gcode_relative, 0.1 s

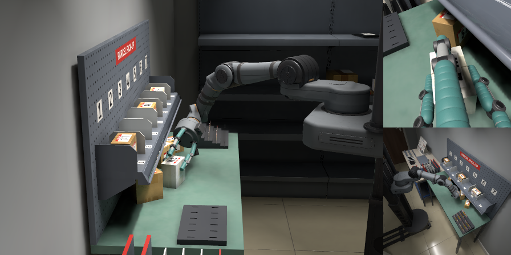R 609 131 85, -9 93 -35, 84 26 47, 64. Camera -175 1602 706, 42 -86 -29, -90 -43 -1

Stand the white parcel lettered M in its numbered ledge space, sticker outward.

G91 G1 X-1.8 Y-0.7 Z1.7 A-0.1 B0.0 C0.3 S58.4
